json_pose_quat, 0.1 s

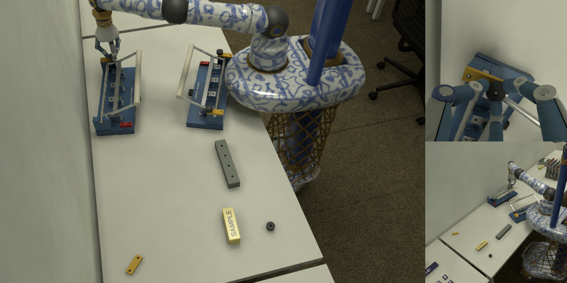R 635 -250 108, 2 0 -100, -96 27 -2, 21, tips 0 -19 146, 16 9 145, -17 9 146. Base. Camera 549 1096 1158, -15 -60 -78, -97 24 0
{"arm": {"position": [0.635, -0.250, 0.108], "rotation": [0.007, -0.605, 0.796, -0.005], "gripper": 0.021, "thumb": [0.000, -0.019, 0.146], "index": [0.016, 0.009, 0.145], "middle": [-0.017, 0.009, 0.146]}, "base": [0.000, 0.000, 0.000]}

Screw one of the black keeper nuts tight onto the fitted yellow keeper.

{"arm": {"position": [0.634, -0.250, 0.109], "rotation": [0.006, -0.606, 0.796, -0.006], "gripper": 0.007, "thumb": [0.000, -0.010, 0.142], "index": [0.005, 0.008, 0.141], "middle": [-0.007, 0.000, 0.140]}}
